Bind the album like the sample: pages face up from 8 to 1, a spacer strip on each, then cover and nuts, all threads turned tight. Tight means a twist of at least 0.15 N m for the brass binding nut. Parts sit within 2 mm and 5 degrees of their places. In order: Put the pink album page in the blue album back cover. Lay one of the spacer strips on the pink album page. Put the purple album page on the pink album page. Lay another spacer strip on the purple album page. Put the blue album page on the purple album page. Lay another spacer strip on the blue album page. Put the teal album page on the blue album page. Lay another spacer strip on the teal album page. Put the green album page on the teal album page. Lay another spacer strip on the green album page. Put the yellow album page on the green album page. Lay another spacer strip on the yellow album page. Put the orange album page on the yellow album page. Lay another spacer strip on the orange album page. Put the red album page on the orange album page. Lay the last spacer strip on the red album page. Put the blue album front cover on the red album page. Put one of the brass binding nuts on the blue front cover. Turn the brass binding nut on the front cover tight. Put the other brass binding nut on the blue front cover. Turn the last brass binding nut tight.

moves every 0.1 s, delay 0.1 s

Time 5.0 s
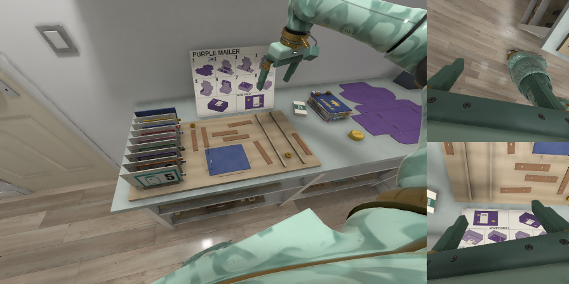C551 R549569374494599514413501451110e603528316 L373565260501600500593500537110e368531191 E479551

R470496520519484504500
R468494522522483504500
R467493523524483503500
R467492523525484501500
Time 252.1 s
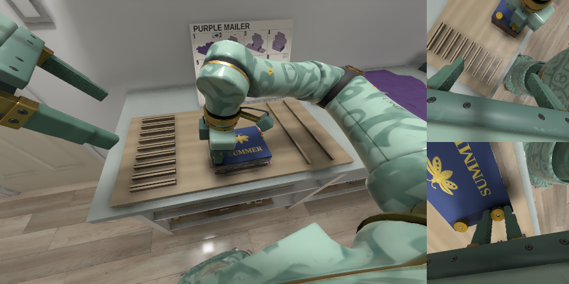C551 R503583305498600500505500400022e571546328 L459538294540588525552500415110e382504237 E479551

R501500500500500500500
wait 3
R500500500500500500500
hold
hold
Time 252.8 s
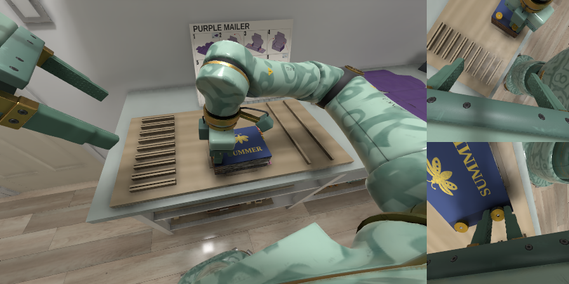C551 R502583305498600500504500400022e570546328 L459538294540588525552500415110e382504237 E479551

hold
hold
R500500500500500500500
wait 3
R500500500500500500511
hold
hold
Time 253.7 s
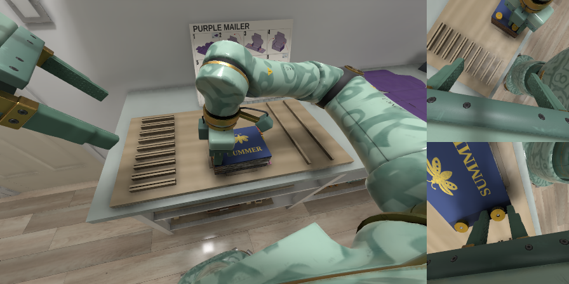C551 R502583305498600500504500400033e570546328 L459538294540588525552500415110e382504237 E479551

hold
R501499499500492500500
R502499499501470500500
R502499500501451500500
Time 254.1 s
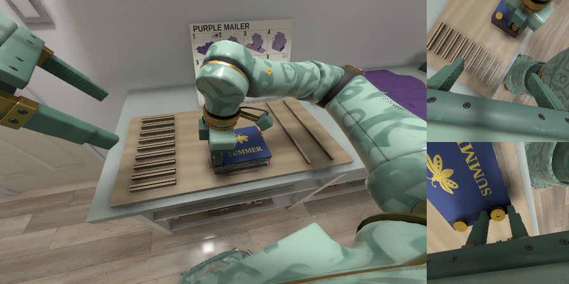C551 R503583305499600500522500402033e571545328 L459538294540588525552500415110e382504237 E479551

R501499500501443501500
R500499499502442501500
R500499499502442501500
R500499499502442501500
